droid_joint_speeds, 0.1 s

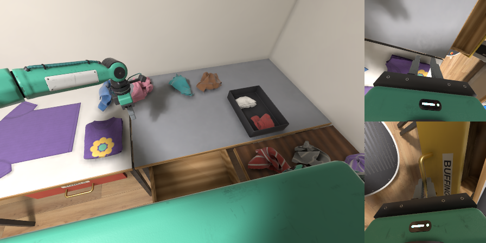R joints 19 32 -121 116 -36 -98 25, 162 -121 708, 66 0 -75, 75 2 66, 10. L joints 89 27 -107 86 102 -77 -22, 597 110 962, -20 -5 -98, -96 -20 20, 29. Torso joints 727. Base. Head -12 54. Camera 127 -15 1508, 57 -12 -81, -21 -98 0

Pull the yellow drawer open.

[-0.03, 0.00, -0.01, -0.02, -0.03, -0.01, 0.02, 1.00, 0.00, 0.00, 0.00, 0.00, 0.00, 0.00, 0.00, 0.74, 0.000, 0.000, 0.000, 0.00, 0.00, 0.00]
